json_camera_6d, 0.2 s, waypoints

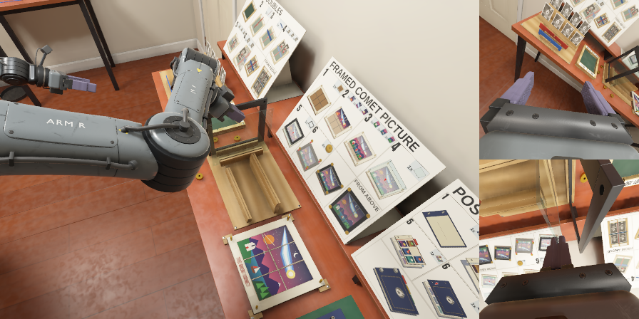R -2 -129 868, 61 30 74, -35 -73 59, 2. L -535 -264 1027, 76 3 65, 60 35 -72, 94. Base. Camera 807, -1 -62 -78
{"right": {"position": [-0.002, -0.129, 0.868], "rotation": [-0.715, 0.610, 0.341, -0.346, -0.733, 0.585], "gripper": 0.002}, "left": {"position": [-0.535, -0.264, 1.027], "rotation": [0.253, -0.936, -0.246, 0.599, 0.352, -0.720], "gripper": 0.094}, "base": [0.000, 0.000, 0.000]}

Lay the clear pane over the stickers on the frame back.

{"right": {"position": [-0.002, -0.136, 0.859], "rotation": [-0.716, 0.609, 0.341, -0.346, -0.734, 0.584], "gripper": 0.000}, "left": {"position": [-0.535, -0.264, 1.027], "rotation": [0.253, -0.936, -0.246, 0.599, 0.351, -0.720], "gripper": 0.094}, "base": [0.000, 0.000, 0.000]}
